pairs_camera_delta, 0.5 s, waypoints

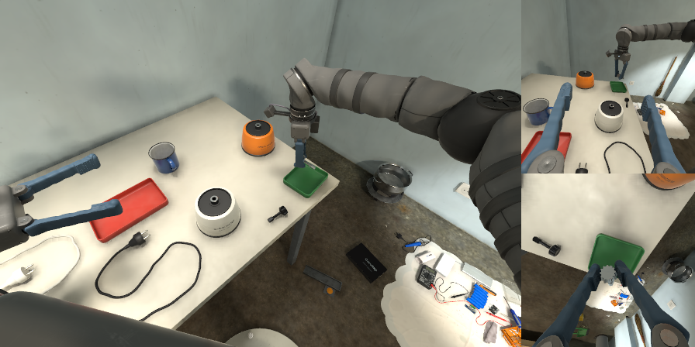R 124 -45 714, 10 67 74, 24 -74 63, 25. L -298 18 431, 76 -36 54, 63 60 -49, 124. Camera 624, 0 -66 -75

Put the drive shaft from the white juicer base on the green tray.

R: position x=+14 y=+28 z=+44 rotation rx=-2.6 ry=+5.8 rz=-7.3 grip=-25 | L: position x=+0 y=+0 z=+0 rotation rx=+0.0 ry=+0.1 rz=+0.0
